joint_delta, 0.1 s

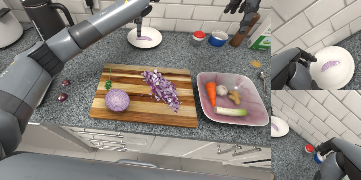R joints 51 80 -24 121 73 -87 50, 567 -265 264, 0 0 -100, 100 0 0, 96, tips 17 -13 122, 29 106 123, 6 107 125, -18 107 121. L joints 66 31 -49 81 42 -83 61, 713 54 126, -4 -9 -100, -99 -11 5, 70, tips 17 13 122, 29 -105 124, 6 -44 75, -13 -40 66. Torso joints 656. Camera 120 7 488, 55 6 -84, 10 -99 0

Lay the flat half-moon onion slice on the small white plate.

done
